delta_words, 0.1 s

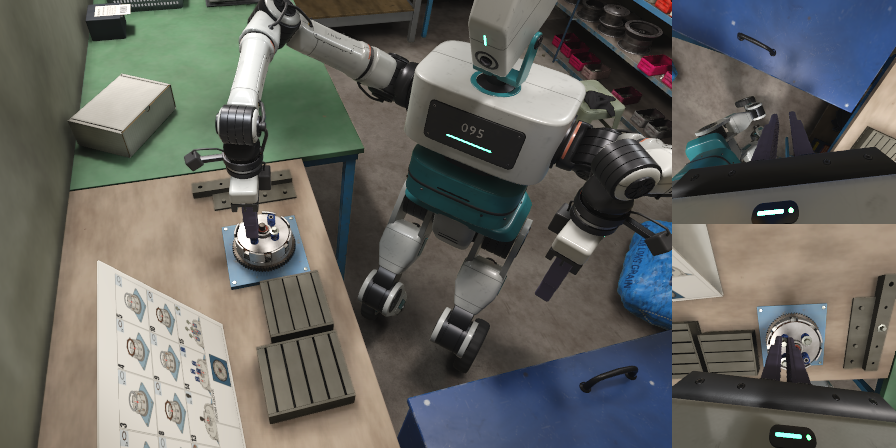R -136 746 648, 0 100 0, -7 0 100, 9. L 382 648 456, 0 100 0, -67 0 -74, 20. Base. Camera 855, 3 74 67, 100 -5 0

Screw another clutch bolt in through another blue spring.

R down 1 near 1 cw 27 close 9 L right 0 B500500500
